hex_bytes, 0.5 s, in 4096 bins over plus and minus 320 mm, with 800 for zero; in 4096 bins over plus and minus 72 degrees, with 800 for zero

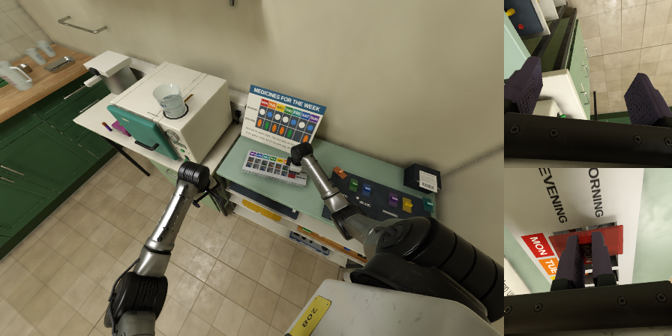R 218 780 435, -1 100 1, -29 0 -96, 12. L -180 638 245, 0 100 0, -74 0 -67, 94. Base. Camera 1714, 0 87 50, 100 0 0

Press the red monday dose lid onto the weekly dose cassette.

8067F58348008007F1FFD800800800800800800000800800800
